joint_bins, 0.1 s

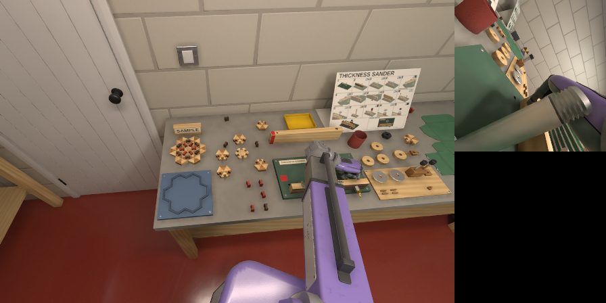R joints -3 72 111 -66 -83 84, 623 -157 48, -21 -50 -84, 34 -84 42, 0, tips 15 34 121, 16 64 122, 7 33 70, -8 29 65, -17 31 57. Torso joints 696. Base. Camera 27 196 828, 57 20 -80, 33 -94 0

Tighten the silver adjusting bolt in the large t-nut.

129 129 128 132 129 125 0 128 128 128 128 128 128 128 128 128 128 128 128 128 128 128 128 128 128 128
